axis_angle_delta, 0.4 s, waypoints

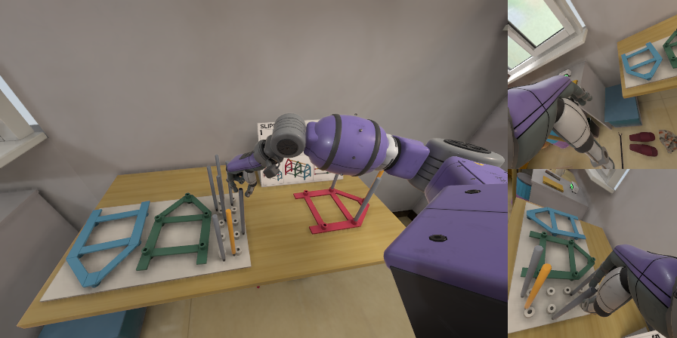R 464 -224 226, 3 2 -100, 86 50 3, 11, tips 15 28 125, 15 65 125, 7 43 74, -10 40 66. L 295 456 366, 0 0 -100, -100 0 0, 96, tips 15 12 123, 21 -106 124, 4 -106 125, -13 -107 122. Base. Head -34 38. Camera 140 -48 591, 65 -44 -62, -56 -83 0

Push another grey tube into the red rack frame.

right position: 0.0 0.0 -0.2; gripper: 0.3; thumb: 0.0 0.6 0.0; index: 0.0 -0.5 0.0; middle: 0.0 0.0 0.0; ring: 0.0 0.0 0.0
left position: 0.0 0.0 0.0
base: 0.0 0.0 0.0
